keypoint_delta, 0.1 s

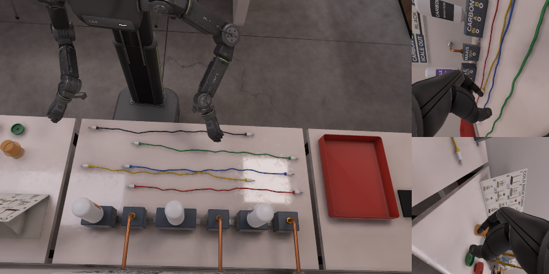R -626 1268 629, -61 79 6, -10 0 -100, 14, tips 12 20 104, 13 58 106, 5 36 63, -9 33 55, -18 33 51. L 139 1269 550, 61 79 -6, 10 0 99, 15, tips 12 -20 105, 13 -59 105, 5 -36 62, -8 -34 56, -18 -33 50. Base. Camera 1381, 5 92 39, 100 -6 0

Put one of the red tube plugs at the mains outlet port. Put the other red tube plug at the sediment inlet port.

R499500501t500500500i500500500r500500501l500500500 L499499501t500500500i500500500m499500500r500501500l500500500 B503505501
